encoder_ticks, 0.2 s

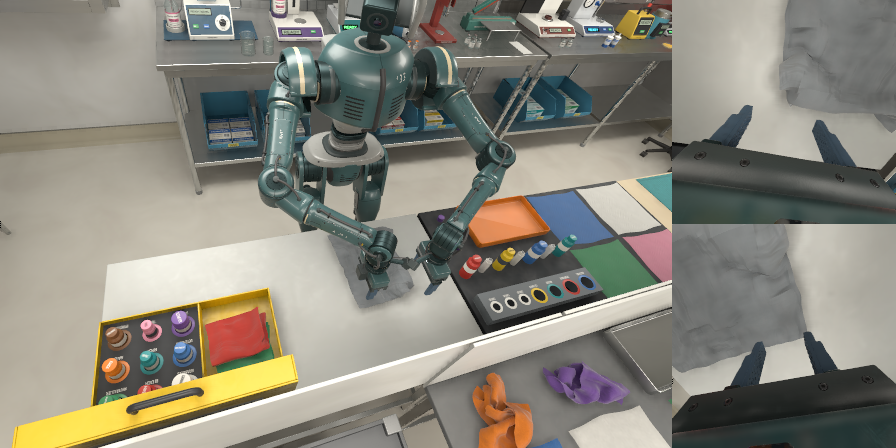R joints 68 20 -86 74 71 -81 -35, 511 -86 71, 0 0 -100, 100 -1 0, 54. L joints 75 19 -94 71 79 -78 -37, 524 87 81, -1 1 -100, -100 2 1, 85. Torso joints 489. Base. Camera 931 -417 961, -57 27 -77, 27 95 13
2817,2276,1074,2892,2853,1124,1652,54,2896,2259,975,2852,2946,1166,1628,85,489,0,0,2048

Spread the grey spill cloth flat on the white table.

2806,2295,1067,2989,2835,1109,1729,52,2890,2258,970,2854,2942,1174,1632,81,490,0,0,2048
